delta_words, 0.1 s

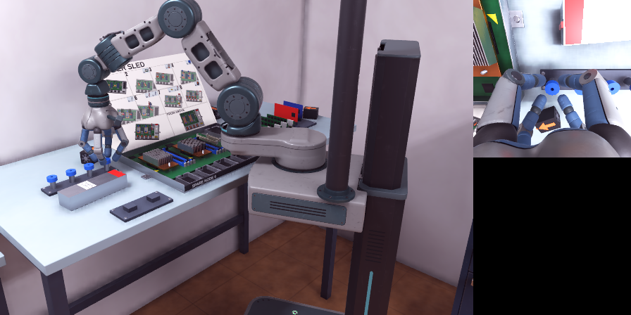R -392 530 1263, 0 100 0, -100 0 -2, 38, tips 0 -29 157, 28 0 157, 0 28 157, -28 0 157. Base. Camera 584, 0 39 92, 100 0 0

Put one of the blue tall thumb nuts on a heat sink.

R right 1 down 6 near 1 tipaway 0 open 1t500500500i500500500m500500500r500500500 B500500500
